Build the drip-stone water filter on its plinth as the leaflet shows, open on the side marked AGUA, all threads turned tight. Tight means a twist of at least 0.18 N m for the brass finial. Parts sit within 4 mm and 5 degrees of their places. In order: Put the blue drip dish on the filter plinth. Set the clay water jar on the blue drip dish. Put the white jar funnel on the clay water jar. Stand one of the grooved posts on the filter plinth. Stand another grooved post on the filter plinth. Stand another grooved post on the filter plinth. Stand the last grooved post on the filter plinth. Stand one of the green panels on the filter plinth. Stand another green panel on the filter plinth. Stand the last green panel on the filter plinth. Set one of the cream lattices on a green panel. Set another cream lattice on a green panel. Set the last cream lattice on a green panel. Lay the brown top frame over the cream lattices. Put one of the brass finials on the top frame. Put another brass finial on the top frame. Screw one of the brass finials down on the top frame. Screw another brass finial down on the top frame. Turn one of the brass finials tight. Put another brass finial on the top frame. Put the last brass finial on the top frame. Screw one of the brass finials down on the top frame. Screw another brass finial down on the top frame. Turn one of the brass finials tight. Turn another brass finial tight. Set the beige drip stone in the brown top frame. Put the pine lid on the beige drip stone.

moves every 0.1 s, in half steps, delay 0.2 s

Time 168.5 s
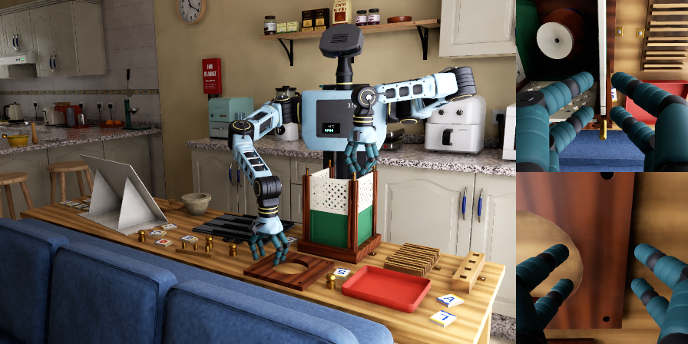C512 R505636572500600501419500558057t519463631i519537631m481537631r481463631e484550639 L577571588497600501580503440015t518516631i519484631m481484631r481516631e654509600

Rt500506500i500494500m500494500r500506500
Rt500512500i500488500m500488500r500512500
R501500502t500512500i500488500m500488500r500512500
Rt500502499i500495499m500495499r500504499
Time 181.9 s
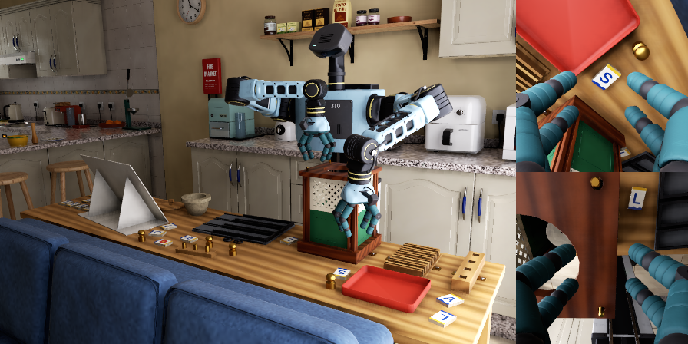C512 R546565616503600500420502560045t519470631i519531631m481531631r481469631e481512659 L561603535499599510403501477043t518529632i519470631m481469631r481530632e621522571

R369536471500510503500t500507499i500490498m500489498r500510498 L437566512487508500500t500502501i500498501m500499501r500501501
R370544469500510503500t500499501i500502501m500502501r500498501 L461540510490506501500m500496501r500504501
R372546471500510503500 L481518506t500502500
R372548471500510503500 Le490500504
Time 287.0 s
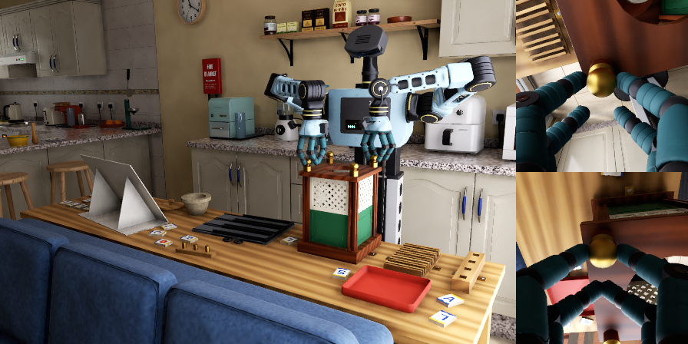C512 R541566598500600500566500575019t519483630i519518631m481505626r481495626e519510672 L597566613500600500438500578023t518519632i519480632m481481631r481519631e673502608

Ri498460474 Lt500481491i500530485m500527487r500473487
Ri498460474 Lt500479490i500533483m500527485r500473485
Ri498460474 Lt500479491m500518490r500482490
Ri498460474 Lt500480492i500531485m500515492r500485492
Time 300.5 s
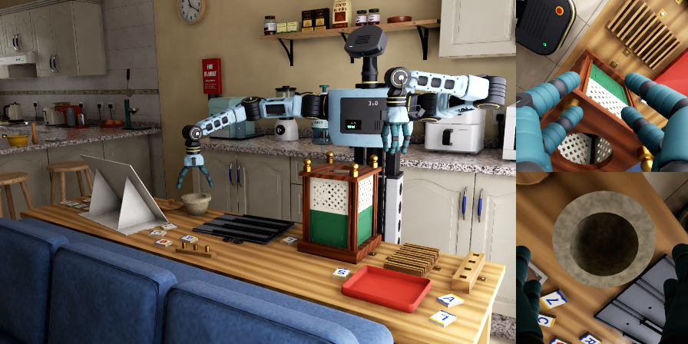C512 R429610712500600500599500516112t518430629i519569630m481570630r481431630e493533750 L607558600501600500507500400038t518527631i519473631m481473631r481527631e682517605

hold
Rr500495496
hold
Rt501500500i500498502m500497502r500501501
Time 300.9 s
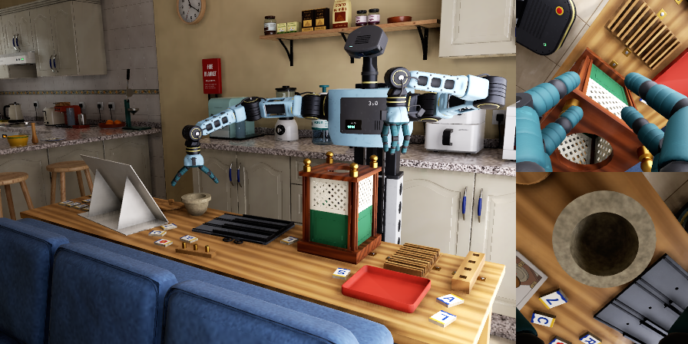C512 R429610712500600500599500516112t518409615i519592615m481593614r481410616e493533750 L607558600501600500507500400038t518527631i519473631m481473631r481527631e682517605

R503510503t500513508i500487508m500487508r500513508
R504526505502502499500m500487508
R505542506t500512507i500489507m500489507r500512508
R504552505t500503502i500495503m500493504r500506504
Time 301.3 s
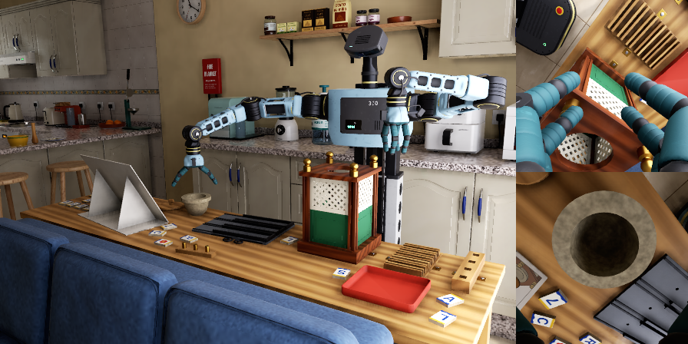C512 R429611712500600500599500516112t518415620i519585620m481585619r481414619e493533750 L607558600501600500507500400038t518527631i519473631m481473631r481527631e682517605

R503552503500500500500t500501501m500498501r500500499
R503548503t500504502i500492504m500493503r500508504
R503534503t500501501i500499501m500500501r500502501
Rm500501500
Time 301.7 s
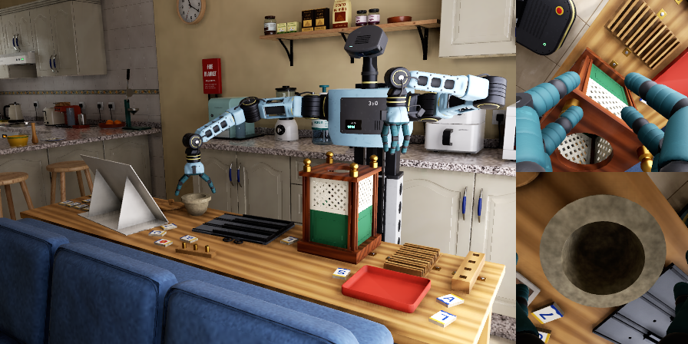C512 R430619712501600501599499515112t518422624i519578624m481577624r481421623e491534746 L607558600501600500507500400038t518527631i519473631m481473631r481527631e682517605

R503506500
R503500500t500503502i500497502m500497502r500501501
Rt500513506i500486506m500487506r500510506
R503498500t500513506r500511507
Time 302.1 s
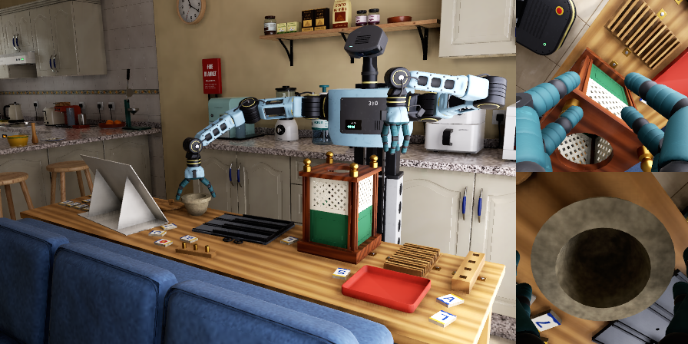C512 R430623713501600500599499516112t518423625i519577625m481577625r481424625e491535744 L607558600501600500507500400038t518527631i519473631m481473631r481527631e682517605

Rt500511504i500488504m500489504r500511505
Rt500504502i500504499m500503499r500511502
Rt500512503i500483505m500491503r500511503
Rt500524505i500462506m500470507r500528506
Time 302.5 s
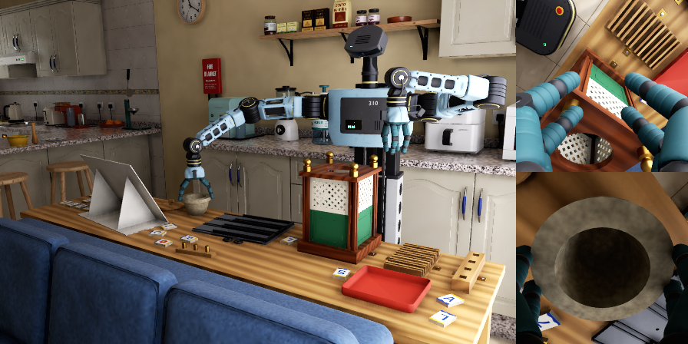C512 R430623713500600500599499516112t518433630i519568629m481568629r481432630e491535744 L607558600501600500507500400038t518527631i519473631m481473631r481527631e682517605

Rt500535504i500442502m500449505r500546504
Rt500536504i500441501m500448504r500548504
hold
Rr500548503
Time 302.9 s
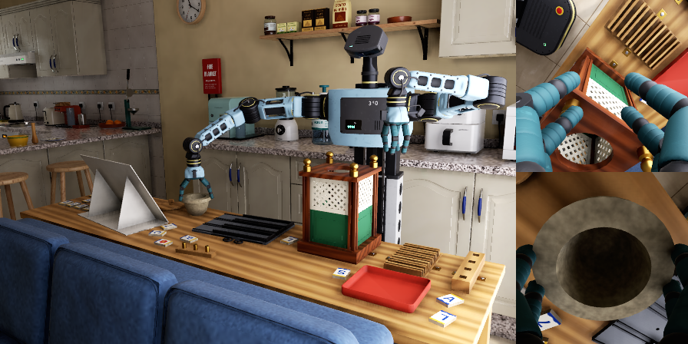C512 R429623712500600500599499516112t519436630i519567630m481568629r481435630e491535744 L607558600501600500507500400038t518527631i519473631m481473631r481527631e682517605

Ri500443501
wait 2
R506476500
R512448495
R529416478498500501500
R552398463
R574394444
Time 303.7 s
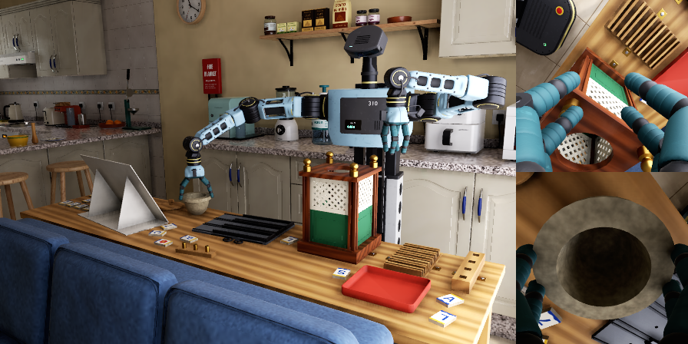C512 R430622713501600501599499516112t519436630i519567630m481567630r481436631e491534746 L607558600501600500507500400038t518527631i519473631m481473631r481527631e682517605

R589406431
R598422423
R602434420
R607440418
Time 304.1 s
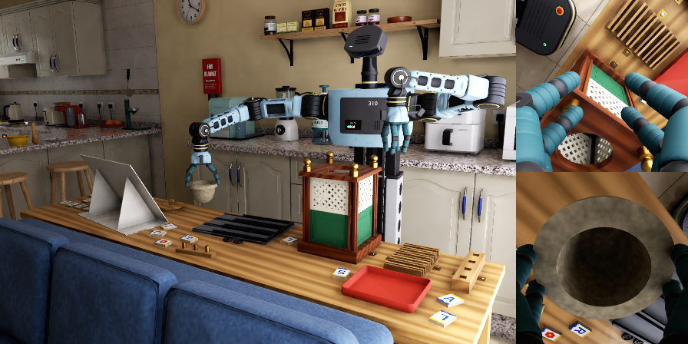C512 R438606706500600500599500516112t519436630i519567630m481567630r481436631e495534756 L607558600501600500507500400038t518527631i519473631m481473631r481527631e683517605

R608440417
R608442417
R608442417
R608442417i501442501r501547503
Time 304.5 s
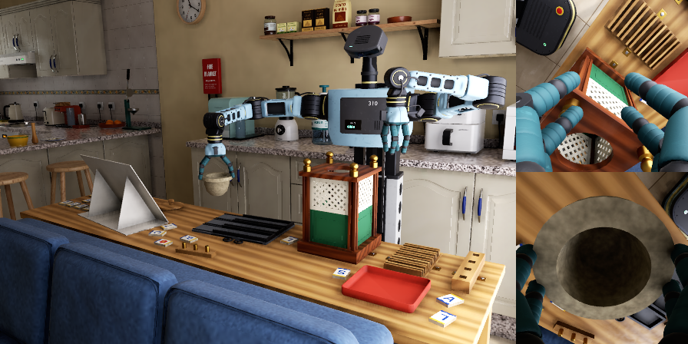C512 R457595691499600500599501515112t519436630i519567630m481567630r481436631e496533757 L607558600501600500507500400038t518527631i519473631m481473631r481527631e682517605

R610442416
R610442416
R610442416
R609442419e480464425
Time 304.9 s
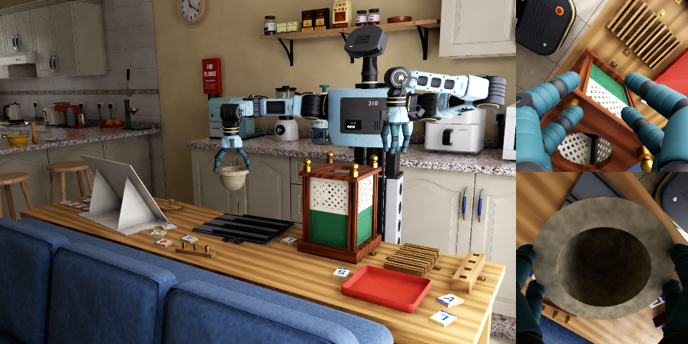C512 R472587679499600500599501515112t519436630i519567630m481567630r481436631e493531752 L607558600501600500507500400038t518527631i519473631m481473631r481527631e682517605

R608442417e482456415
R608442417
R608442417
R609442419
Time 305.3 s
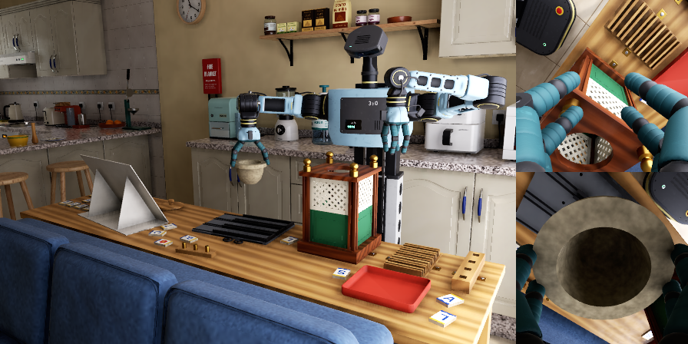C512 R492577663500600500599500515112t519436630i519567630m481567630r481436631e490526740 L607558600501600500507500400038t518527631i519473631m481473631r481527631e682517605

R609442419i501442501m501449503r501546503
R609442419
R608442417e525452388
R611442417e537450386
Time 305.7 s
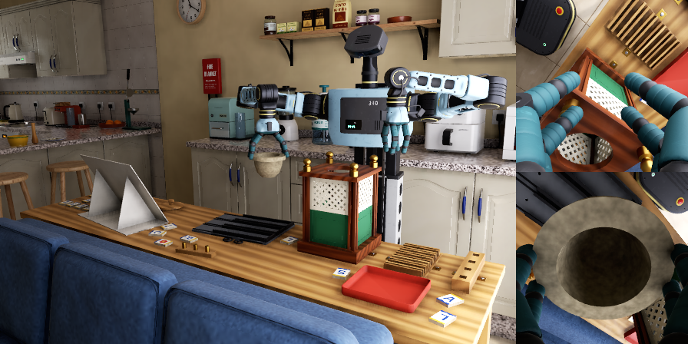C512 R507569651499600500599500515112t519436630i519567630m481567630r481436631e489519723 L607558600501600500507500400038t518527631i519473631m481473631r481527631e682517605

R611442417
R609442419
R609442419i501441501m501449504r501546504
R609442419i501441501m501448504r501546504
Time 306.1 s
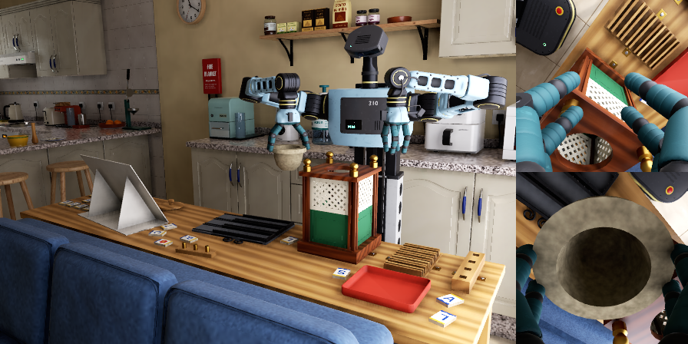C512 R524560637500600501599500515112t519436630i519567630m481567630r481436631e495511705 L607558600501600500507500400038t518527631i519473631m481473631r481527631e682517605

R609444419t499536504i501441501m501449504r501546504
R609446419i501441500m501449503r501546503
R608454417i501441501m501449503r501546503
R603478424i501441501m501449503r501546503
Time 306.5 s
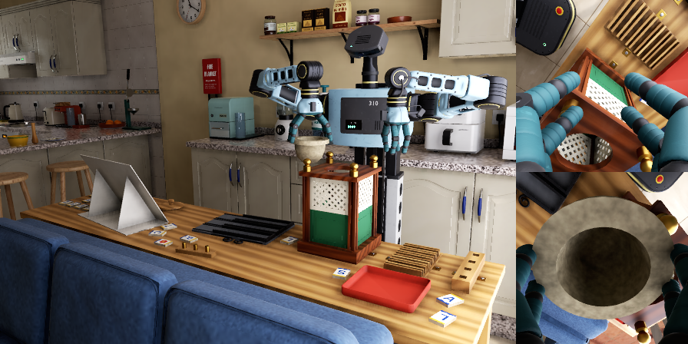C512 R544550622500600501599500515112t519436630i519567630m481567630r481435631e506505687 L607558600501600500507500400038t518527631i519473631m481473631r481527631e682517605

R593506433i501441500m501449503r501546503
R564534455i501441500m501449503r501546503
R536548477i501441500m501449503r501546503
R513540494i501441500m501449503r501546503 L498498504
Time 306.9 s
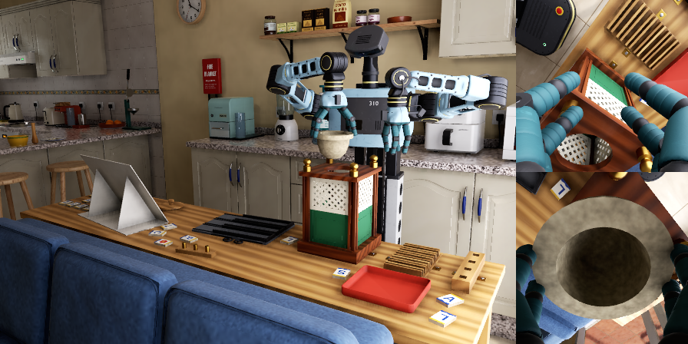C512 R559545610500600501599500516112t519436630i519567630m481567630r481435631e522503673 L608558600501600500507500400038t518527631i519473631m481473631r481527631e682517605

Ri501441500m501449503r501546503
Ri501441500m501449503r502546503
Ri501441500m501449503r502546503
Ri501441500m502449503r502545503
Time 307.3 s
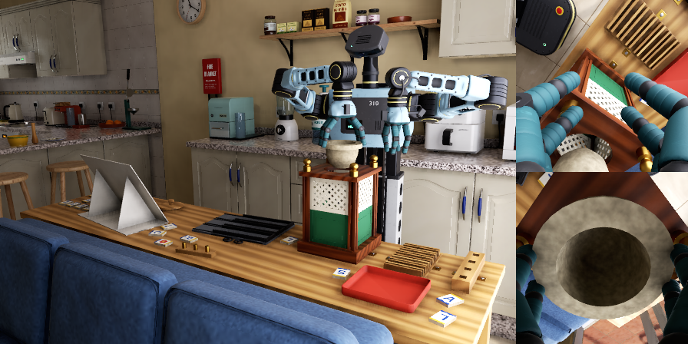C512 R566553605500600500599500516112t519436630i519567630m481567630r481435631e525506670 L608558600501600500507500400038t518527631i519473631m481473631r481527631e682517605

Ri501441500m502449503r502545503
Ri502441500m502449503r502545503
Ri502441500m502449503r502545503
R497496505i502441500m502449503r502545503
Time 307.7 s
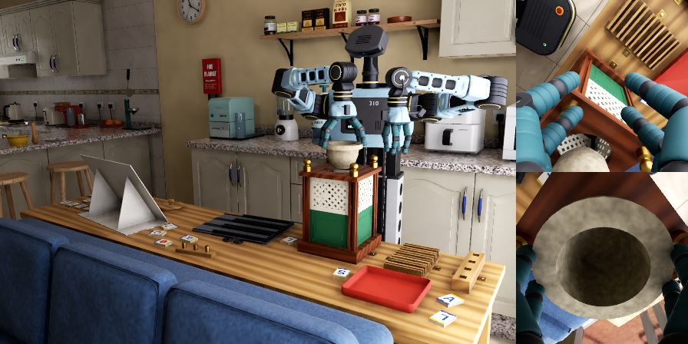C512 R566553605500600500599500516112t519436630i519567630m481567630r481435631e525506670 L608558600500600500507500400038t518527631i519473631m481473631r481527631e683517605

R495496507i502441500m502449503r502545503
Ri502441500m502449503r502545503
Ri502441500m502449503r502545503
Ri502441500m502449503r502545503
Ri502441500m502449503r502545503
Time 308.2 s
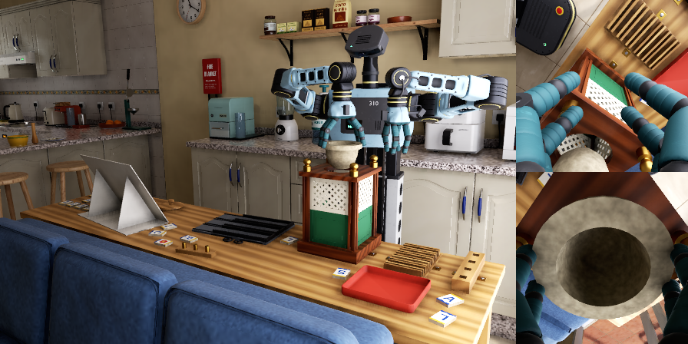C512 R565553605500600500599500516112t519436630i519567630m481567630r481435631e525506670 L608558600500600500507500400038t518527631i519473631m481473631r481527631e682517605

Ri502441500m502449503r502545503
R500498503i502441500m502449503r502545503
R500510503i502441500m502449503r502545503
R498524501i502441500m502449503r502545503
R497544503i502441500m502449503r502545503
R497560503i502441500m502449503r502545503
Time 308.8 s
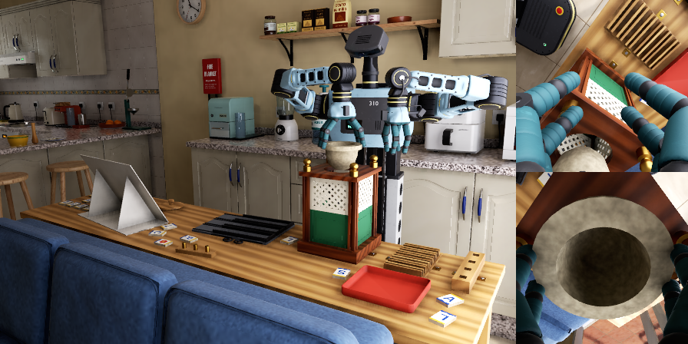C512 R565554605500600500599500516112t519436630i519567630m481567630r481435631e525506670 L608558600500600500507500400038t518527631i519473631m481473631r481527631e682517605

R498566504i502441500m502449503r502544503
R501564504i502441500m502449503r502544503
R500550506i502440500m502448503r502544504
R501536504i502440500m502448503r502544504
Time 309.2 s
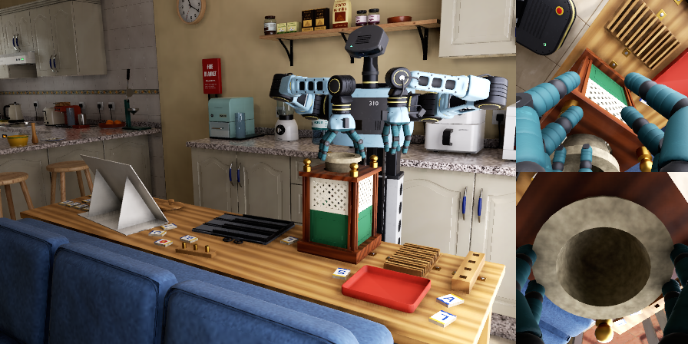C512 R565565605500600500599500516112t519436630i519567630m481567630r481435631e523510669 L608558600500600500507500400038t518527631i519473631m481473631r481527631e682517605

Ri502440500m502448503r502544504
Ri502440500m502449503r502544504
Ri502440500m502448503r502544504
Ri502440500m502448503r502544504
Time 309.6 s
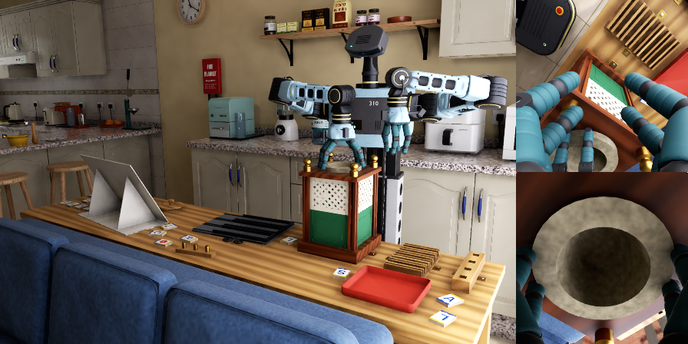C512 R565571605500600500599500516112t519436630i519567630m481567630r481435631e522513669 L608558600500600500507500400038t518527631i519473631m481473631r481527631e683517605

Ri502440500m502448503r502544504
R498500504t499532504i502446502m502453504r502540504
Rt499514503i501476505m501479505r501518504 L500490503
Rt500499500i500501500m500501500r500499500 L500476503e497484503
R498480504t500498500i500503500m500502500r500498500 L500466503e494482502
R498454504t500502501i500495502m500495502r500503501 L498464504
R486426512500498503500t500517504i500474507m500474507r500523506 L501472504
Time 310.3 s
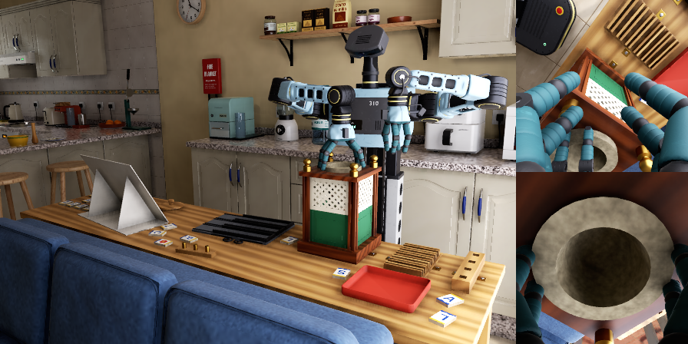C512 R565571605501600500599499516112t519435630i519568629m481568629r481434630e522513669 L608557600500600500507500400038t518527631i519473631m481473631r481527631e682516606

R469408519t500529505i500456506m500456506r500542505 L501482504
R438424532500496500500t500500499i500501499m500501499r500498499 L500492503
R409458547t500501498i500504496m500504496r500496496e441478557
R388502557t500501497i500507495m500507495r500493495e423498570
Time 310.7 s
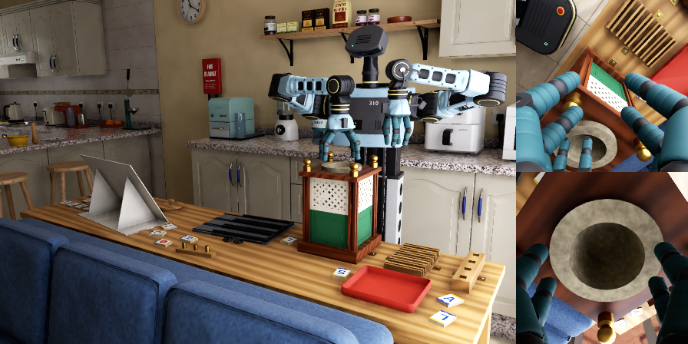C512 R563561606500600500599500516081t519450634i519547635m481548635r481453636e521509671 L608552600500600500507500400038t518527631i519473631m481473631r481527631e682514606

R381532561501498502500t500507499i500497497e420516572
R382550562501496502500t500509499i500492498m500492498r500507498e424530571
R384558561t500510499i500490499m500490499r500510499e431534573
R384562561t500511500i500488500m500488500r500511500
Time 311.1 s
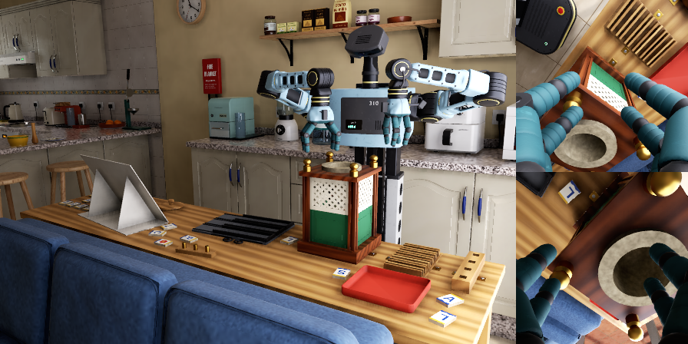C512 R547558614500600499598500518080t519453632i519549632m481549632r481451632e510507681 L608552600500600500507500400038t518527631i519473631m481473631r481527631e682514606

R384560561503498500500t500512500i500487500m500487500r500512500
R385560563503496500500t500505500i500488500m500488500r500512500
R386560561t500505500i500495500m500495500r500506500
R388560563t500504500i500495500m500495500r500505500
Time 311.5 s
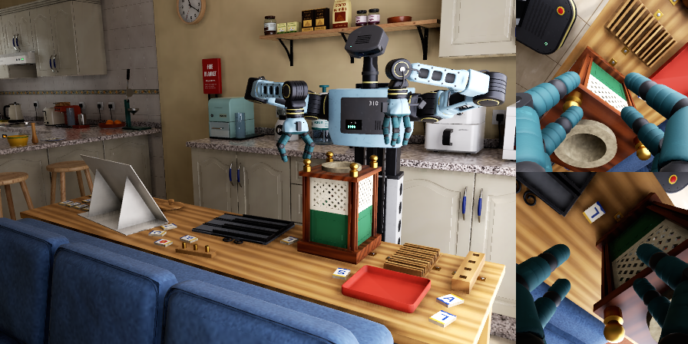C512 R527568623500600499598500520054t519466631i519536631m481537631r481462631e498513695 L608552600500600500507500400038t518527631i519473631m481473631r481527631e682514606

R389560564501498502500t500506499i500491499m500491499r500509499
R392560567t500516496i500475493m500475493r500525493
R393560572500496503500t500499500i500500501m500499500r500501500
R397560576t500495501i500507501e487524574
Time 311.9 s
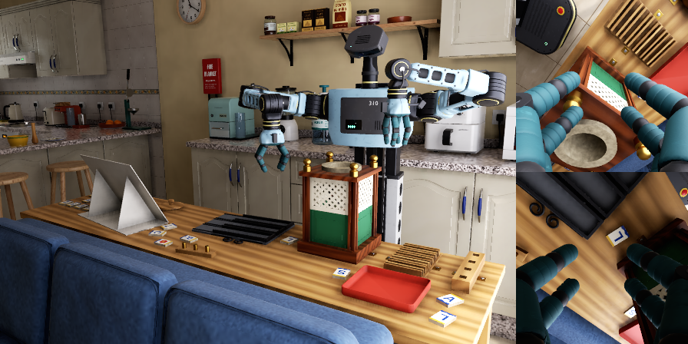C512 R510577632500600500598500521042t519471631i519530631m481530631r481469631e491519708 L608552600500600500507500400038t518527631i519473631m481473631r481527631e682514606

R399560579500496500500m500511503
R403558584i500506501m500506501
R406558587501498502500
R407558588500498503500
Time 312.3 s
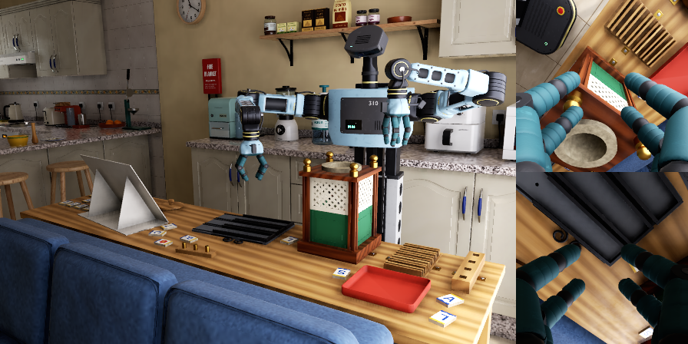C512 R490589645500600500597500523037t519473631i519526631m481525631r481474631e489524721 L607552600500600500507500400038t518527631i519473631m481473631r481527631e682514606

R407558588500496503500
R407558588
R408558590501496502500
R408558590
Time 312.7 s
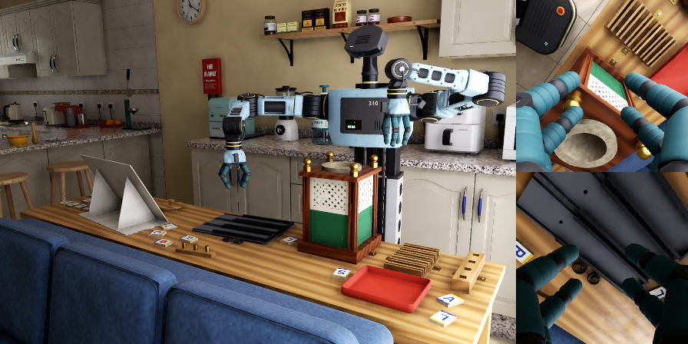C512 R473599659500600500597500525040t519472631i519528631m481528631r481472631e489529733 L607552600500600500507500400038t518527631i519473631m481473631r481527631e682514606

R408558590501498502500
R408560590501498502500
R410558588
R417552582500498503500
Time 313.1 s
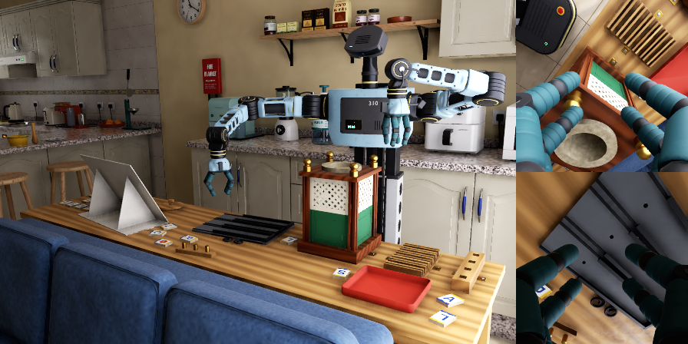C512 R457609674500600500596500527040t519472631i519528631m481528631r481472631e490532740 L607552600500600500507500400038t518527631i519473631m481473631r481527631e682514606

R431542567500498503500
R454528545
R476512524
hold
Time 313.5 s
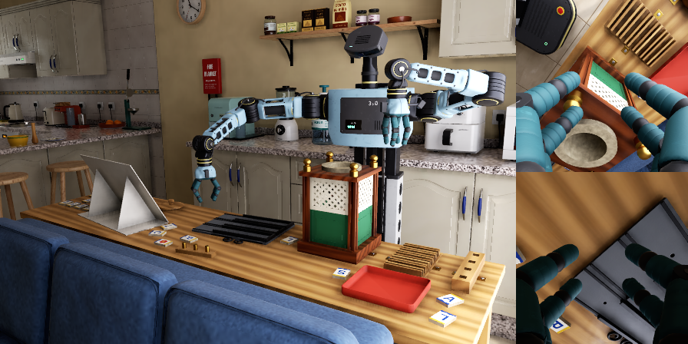C512 R443618688501600500596499528040t519472631i519528631m481528631r481472631e490534741 L607552600501600500507500400038t518527631i519473631m481473631r481527631e682514606

R501498502
hold
hold
hold
